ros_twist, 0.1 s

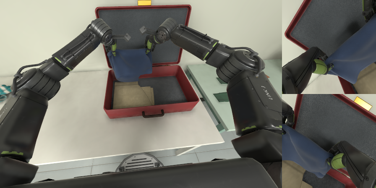R 694 -100 283, 14 22 -97, 98 10 17, 0, tips 16 45 121, 18 61 126, 4 58 124, -12 54 120, -28 55 109. L 694 101 284, 18 11 -98, -98 9 -17, 0, tips 20 -42 123, 16 -60 126, 4 -56 125, -12 -51 121, -27 -53 109. Base. Head -6 52. Camera 102 -8 617, 61 -6 -79, -10 -100 0

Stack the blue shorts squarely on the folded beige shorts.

right_twist: {linear: {x: -0.078, y: 0.003, z: -0.076}, angular: {x: 0.09, y: -0.35, z: 0.03}}
right_gripper: {position: 0.000}
right_thumb: {thumb_x: 0.000, thumb_y: 0.000, thumb_z: 0.000}
right_index: {index_x: 0.000, index_y: 0.000, index_z: 0.000}
right_middle: {middle_x: 0.000, middle_y: 0.000, middle_z: 0.000}
right_ring: {ring_x: 0.000, ring_y: 0.000, ring_z: 0.000}
right_little: {little_x: 0.000, little_y: 0.000, little_z: 0.000}
left_twist: {linear: {x: -0.078, y: -0.001, z: -0.075}, angular: {x: -0.03, y: -0.35, z: -0.02}}
left_gripper: {position: 0.000}
left_thumb: {thumb_x: 0.000, thumb_y: 0.000, thumb_z: 0.000}
left_index: {index_x: 0.000, index_y: 0.000, index_z: 0.000}
left_middle: {middle_x: 0.000, middle_y: 0.000, middle_z: 0.000}
left_ring: {ring_x: 0.000, ring_y: 0.000, ring_z: 0.000}
left_little: {little_x: 0.000, little_y: 0.000, little_z: 0.000}
cmd_vel: {linear: {x: 0.000, y: 0.000}, angular: {z: 0.00}}
head: {pan: 0.00, tilt: 0.00}
